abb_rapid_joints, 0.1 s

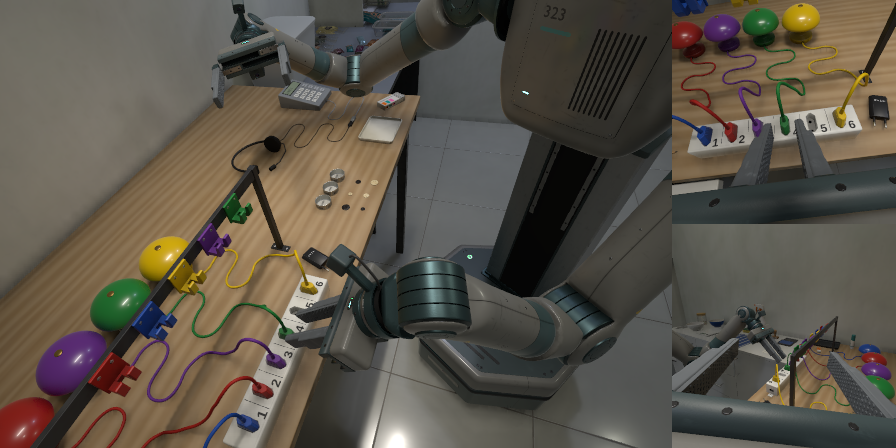R joints 4 52 30 108 -53 75 -41, 509 -406 302, 46 89 -7, 88 -46 -14, 128. L joints 34 -3 -17 103 34 -94 158, 681 -42 91, 40 -61 -68, -83 -55 0, 32. Torso joints 686. Camera 742 229 596, -34 -59 -73, -79 60 -12
T_ROB_R: MoveAbsJ [3.7,51.6,30.3,107.6,-52.9,74.9,-40.9], vmax, fine, tool0;
T_ROB_R: g_MoveTo 128.0;
T_ROB_L: MoveAbsJ [34.4,-2.5,-16.8,103.4,34.5,-94.2,157.8], vmax, fine, tool0;
T_ROB_L: g_MoveTo 31.8;
Set_torso [685.9];

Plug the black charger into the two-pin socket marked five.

T_ROB_L: MoveAbsJ [34.6,-1.8,-15.9,105.3,35.6,-96.4,158.5], vmax, fine, tool0;
